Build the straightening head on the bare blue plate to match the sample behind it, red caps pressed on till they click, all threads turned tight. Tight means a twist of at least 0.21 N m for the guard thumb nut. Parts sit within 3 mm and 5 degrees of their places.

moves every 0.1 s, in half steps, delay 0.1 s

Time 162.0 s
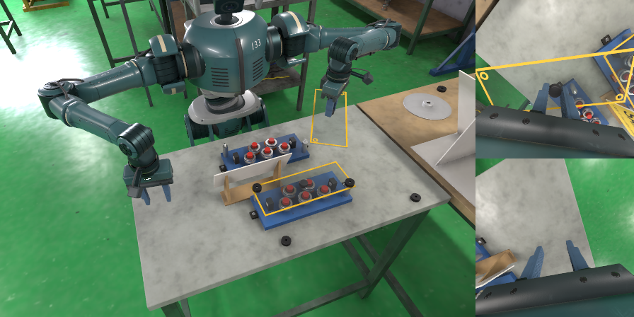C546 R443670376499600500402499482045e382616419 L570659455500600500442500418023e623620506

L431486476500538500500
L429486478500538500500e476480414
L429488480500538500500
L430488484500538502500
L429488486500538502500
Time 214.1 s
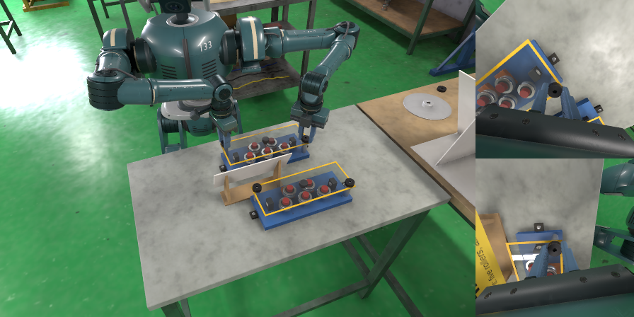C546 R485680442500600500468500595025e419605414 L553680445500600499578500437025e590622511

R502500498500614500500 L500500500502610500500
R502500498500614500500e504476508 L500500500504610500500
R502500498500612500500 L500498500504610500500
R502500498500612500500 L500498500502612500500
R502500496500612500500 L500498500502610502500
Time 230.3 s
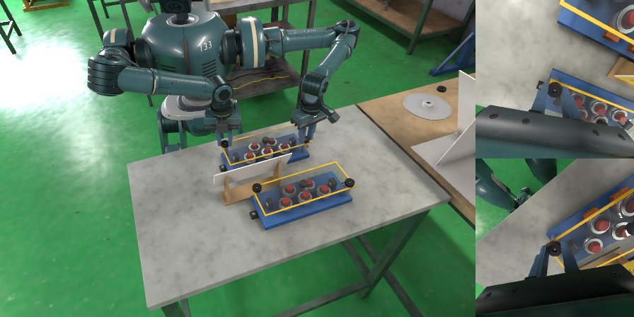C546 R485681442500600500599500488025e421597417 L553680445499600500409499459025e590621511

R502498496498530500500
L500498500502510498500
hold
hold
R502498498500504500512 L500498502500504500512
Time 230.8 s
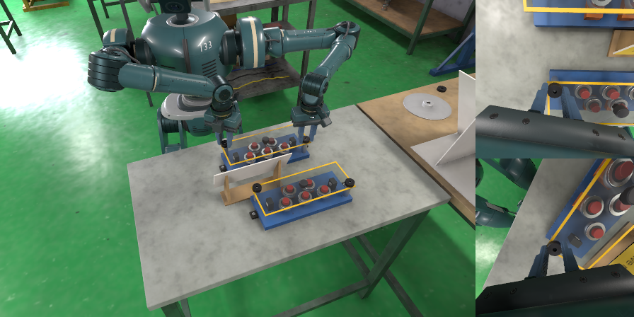C546 R485681442500600500592500461025e421595418 L553680445499600500401500487026e590622511

hold
L500500500
hold
R498498498500500498532 L500500496500500500532
R486478492 L502490480500496500500
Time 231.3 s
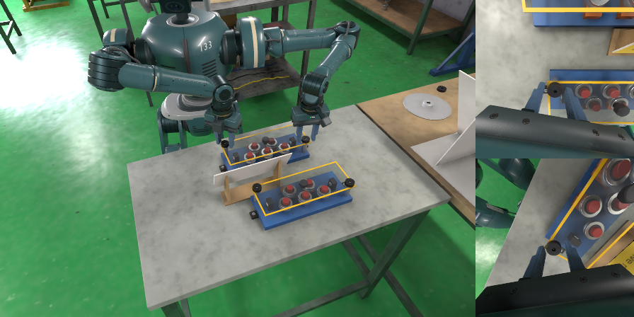C546 R486681442500600500591500459037e421595418 L553680445499600500401499488038e590621511

R470458485500500500500 L501478460500492500500
R441462471 L503466438500486500500
R417478459 L503458424500484500500
R403488452 L503454414500482498500e484556402
R401490452 L503456416500482498500e482514404
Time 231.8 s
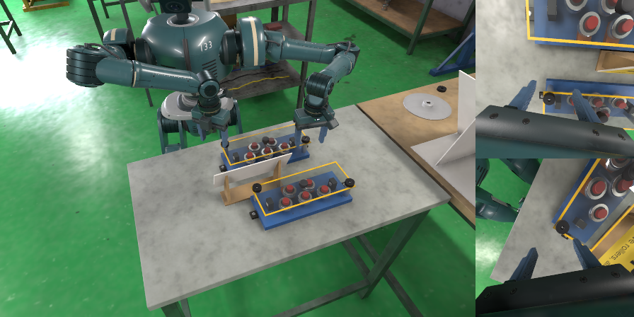C546 R475674436500600500591500459069e407591417 L554674433499600500402499480070e589637498

R403490452 L505468426500484498500e485498424
R401490452 L503482440500488500500e487494444
R403492452500500500500 L501498464e494492472
R403492452 L502508486e502490498
R403490452 L500510500e504490506
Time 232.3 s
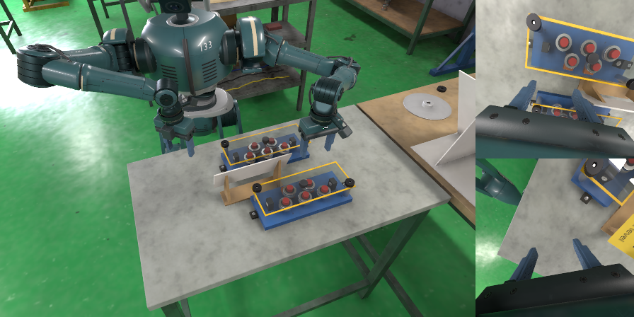C546 R449671423501600500591500459069e378591419 L554667416499600501405500469070e585638480

R403490452 L500506502498498500500e504492508
R403492452
R405492452 L500500500
R403490450
R403490450
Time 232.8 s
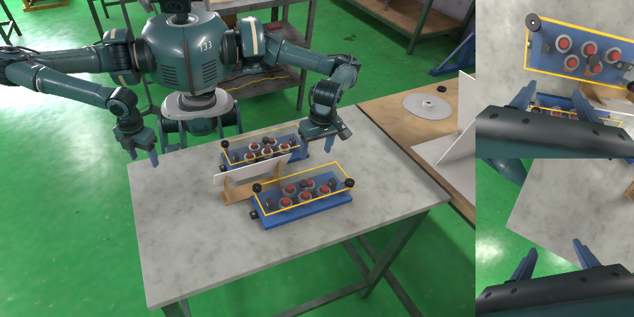C546 R421669410500600500591500459069e349599433 L554668416499600500405499468070e586636481

R401492450e443522551
R403492452e453520547
R405490450498500500500e459522543
R405492452e467522537
R415500455
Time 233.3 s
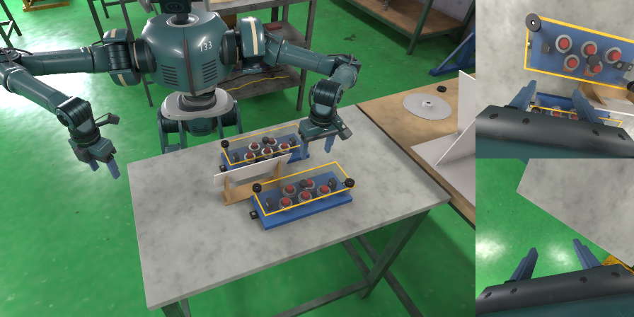C546 R398667398501600500591500459069e338604443 L554668416499600500405499468070e586636481

R431510463
R460514479
R484514492
R500510500
hold
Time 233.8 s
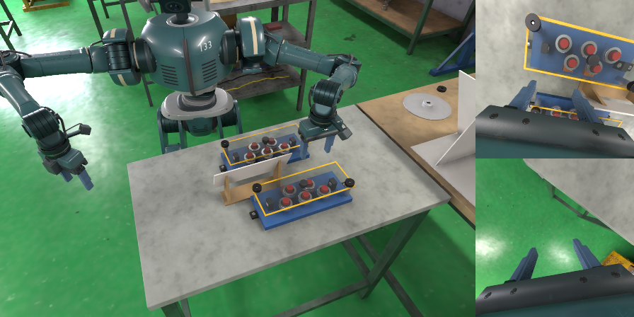C546 R383669391500600500591500459069e334608447 L554668416500600500405499468070e586636481

hold
hold
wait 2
L500502500
hold
hold
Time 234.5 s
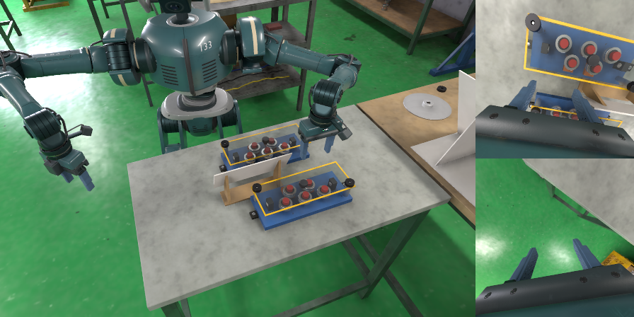C546 R384670391500600500591500459069e334608447 L554668416499600500405499468070e586636481

hold
hold
hold
hold
hold
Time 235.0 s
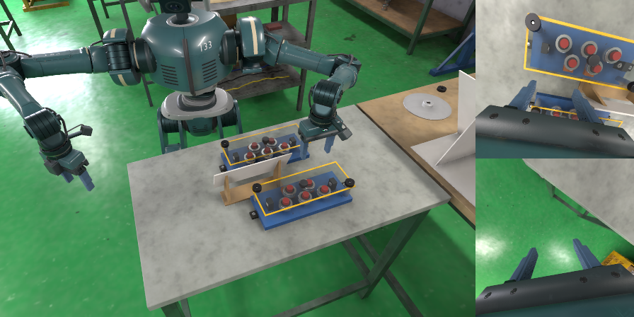C546 R384669391500600500591500459069e334608447 L554668416499600500405499468070e586636481

hold
hold
hold
hold
hold
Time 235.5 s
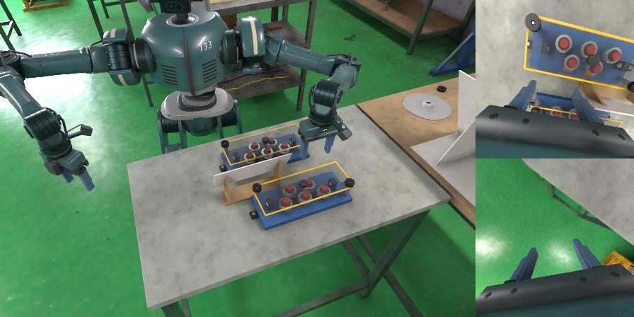C546 R384669391500600500591500459069e334608447 L554668416500600500405499468070e586636481

done
